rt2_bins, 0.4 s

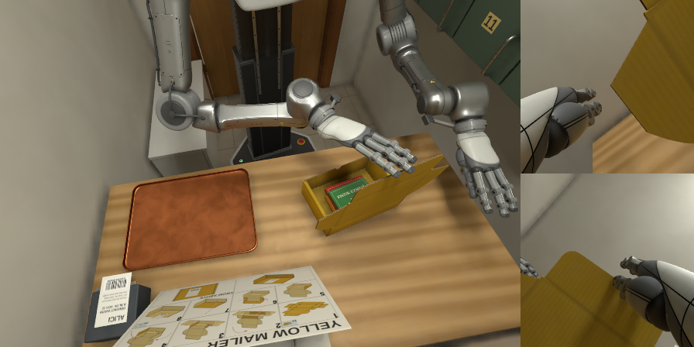R 579 25 243, 67 22 -71, 67 22 71, 39, tips 30 105 101, 29 155 104, 5 165 110, -19 156 106. L 665 274 128, 40 -11 -91, -88 24 -41, 38, tips 30 -105 101, 28 -151 109, 5 -166 110, -19 -156 105. Base. Camera 807 -281 751, -52 11 -85, 32 94 -7

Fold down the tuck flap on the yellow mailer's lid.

0 131 128 109 128 128 128 158 128 128 128 128 128 128 128 128 128 128 128 128 128 128 128 128 128 128 163 128 128 128 128 128 128 128 128 128 128 128 128 128 128 128
